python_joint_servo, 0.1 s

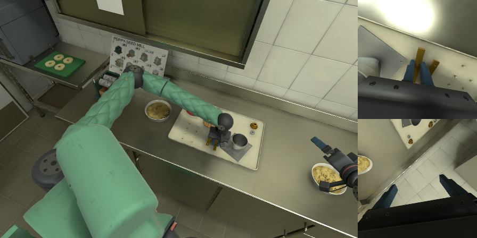R joints 100 100 -78 131 -88 48 -134, 604 -493 414, 80 34 -50, -6 87 49, 110. L joints 88 18 -101 104 -95 79 -80, 671 -121 36, 1 0 -100, -24 97 0, 15. Torso joints 668. Base. Camera 35 -197 999, 55 28 -79, 51 -86 5
right.servo_j([1.751, 1.749, -1.365, 2.283, -1.535, 0.842, -2.332])
right.gripper.move(0.110)
left.servo_j([1.539, 0.306, -1.757, 1.809, -1.661, 1.384, -1.388])
left.gripper.move(0.015)
torso.move(0.668)
base.move(0.000, 0.000, 0.000)

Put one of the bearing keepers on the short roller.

right.servo_j([1.751, 1.750, -1.364, 2.285, -1.536, 0.842, -2.331])
left.servo_j([1.565, 0.333, -1.738, 1.838, -1.634, 1.406, -1.392])
left.gripper.move(0.000)
